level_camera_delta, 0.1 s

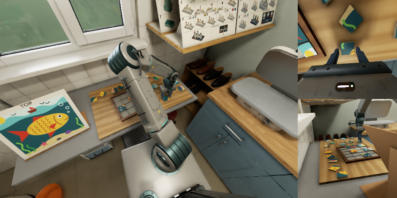R 135 654 531, 0 100 0, 94 0 35, 55. Camera 1537, 0 79 61, 100 0 0

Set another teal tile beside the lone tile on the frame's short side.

R500509500
